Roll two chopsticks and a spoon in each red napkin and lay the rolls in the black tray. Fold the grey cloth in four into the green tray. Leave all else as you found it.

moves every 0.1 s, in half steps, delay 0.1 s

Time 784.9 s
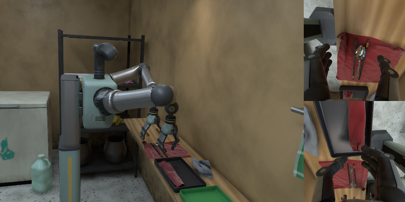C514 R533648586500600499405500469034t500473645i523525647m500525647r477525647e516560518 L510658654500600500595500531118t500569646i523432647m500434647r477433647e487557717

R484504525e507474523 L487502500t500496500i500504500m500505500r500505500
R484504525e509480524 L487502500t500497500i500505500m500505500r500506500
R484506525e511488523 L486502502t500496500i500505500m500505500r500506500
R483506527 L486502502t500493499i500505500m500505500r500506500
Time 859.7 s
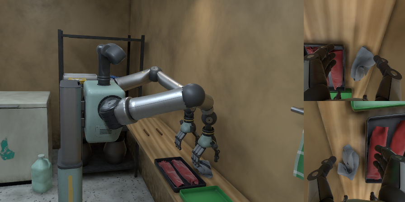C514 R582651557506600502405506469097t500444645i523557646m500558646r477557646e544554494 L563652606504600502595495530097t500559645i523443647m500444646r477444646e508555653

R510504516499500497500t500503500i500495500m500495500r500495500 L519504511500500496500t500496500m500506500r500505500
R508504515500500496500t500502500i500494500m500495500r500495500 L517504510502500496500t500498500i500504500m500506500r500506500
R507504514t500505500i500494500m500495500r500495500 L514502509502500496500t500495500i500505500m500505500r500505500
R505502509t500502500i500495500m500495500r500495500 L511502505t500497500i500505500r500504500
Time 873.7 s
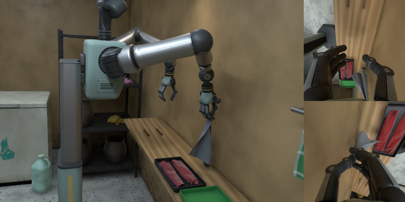C514 R585597580522596516415527454000t500494645i523497644m500509649r477500644e547503502 L532595660500600499595500530041t500530645i523472646m500471647r477472646e473496698

hold
hold
hold
hold
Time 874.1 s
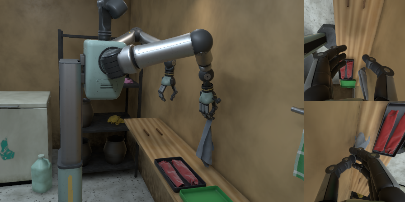C514 R585597580522596516415527454000t500494645i523497644m500509649r477500644e547503502 L532595660500600499595500530041t500530645i523472646m500471647r477472646e473496698

hold
hold
hold
hold
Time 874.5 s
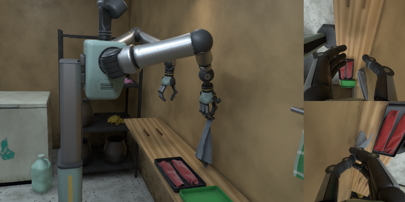C514 R585597580522596516415527454000t500494645i523497644m500509649r477500644e547503502 L532595660500600499595500530041t500530645i523472646m500471647r477472646e473496698

hold
hold
hold
hold
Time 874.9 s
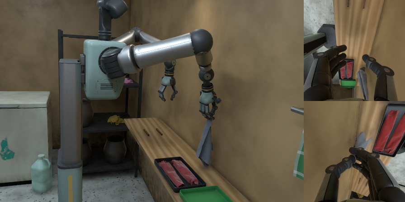C514 R585597580522596516415527454000t500494645i523497644m500509649r477500644e547503502 L532595660500600499595500530041t500530645i523472646m500471647r477472646e473496698

hold
hold
hold
hold
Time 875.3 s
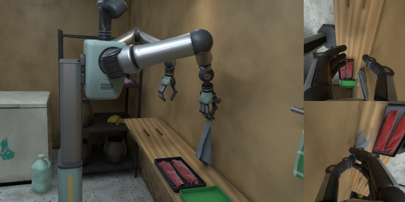C514 R585597580522596516415527454000t500494645i523497644m500509649r477500644e547503502 L532595660500600499595500530041t500530645i523472646m500471647r477472646e473496698

hold
hold
hold
hold
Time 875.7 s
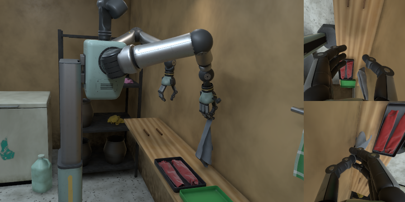C514 R585597580522596516415527454000t500494645i523497644m500509649r477500644e547503502 L532595660500600499595500530041t500530645i523472646m500471647r477472646e473496698

hold
hold
hold
hold
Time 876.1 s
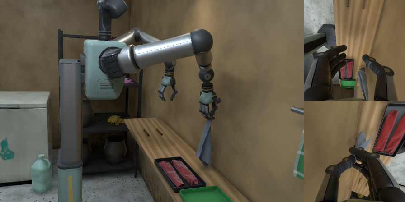C514 R585597580522596516415527454000t500494645i523497644m500509649r477500644e547503502 L532595660500600499595500530041t500530645i523472646m500471647r477472646e473496698

hold
hold
hold
hold
